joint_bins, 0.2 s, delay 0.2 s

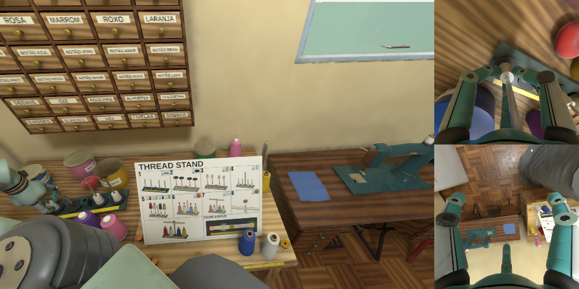R joints 155 56 -114 102 -110 149 76, 336 -336 1405, 0 0 -100, 0 100 0, 142, tips 0 -82 147, 71 41 147, -71 41 147. L joints 107 117 -132 57 -95 62 -63, 41 813 899, 13 13 -98, 96 24 16, 23, tips 0 20 146, 17 -10 146, -16 -9 147. Torso joints 490. Base. Camera 92 50 1536, 63 43 -65, 57 -82 0

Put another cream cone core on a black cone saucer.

128 128 128 128 128 128 127 255 128 128 128 128 128 128 128 128 128 105 132 157 141 121 140 131 66 128 131 128 131 126 128 124 126 128 127 128 128 128
